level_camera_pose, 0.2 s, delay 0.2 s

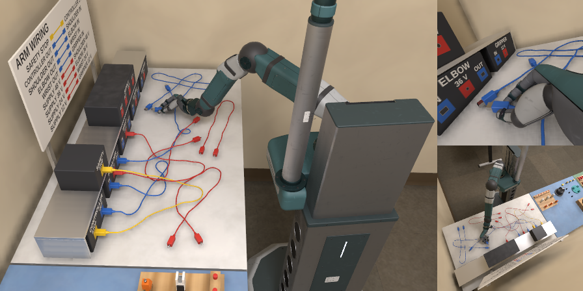R -230 1003 1365, -86 50 -3, -4 0 100, 4, tips 17 33 125, 16 60 126, 7 44 68. Base. Camera 1814, 1 66 75, 100 -1 0
R442751591414550497496500600004t500500500i500500500m500500500 B500500500

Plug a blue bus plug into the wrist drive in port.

R442747591414551497496500600000t502532485i506468484m500500498
